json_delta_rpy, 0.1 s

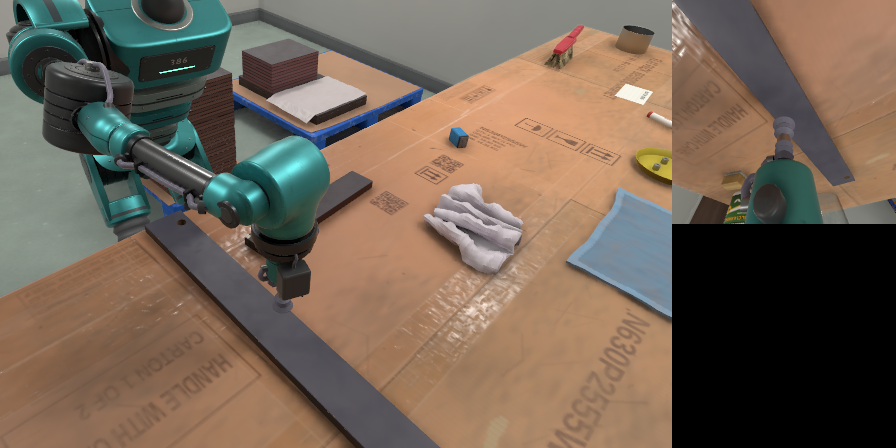R 628 -124 68, 0 0 -100, 26 97 0, 40. Camera 953 -362 522, -56 54 -63, 64 77 9

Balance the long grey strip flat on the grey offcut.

{"arm": {"position": {"x": 1.1, "y": -0.1, "z": -8.6}, "grip": 0.00}}
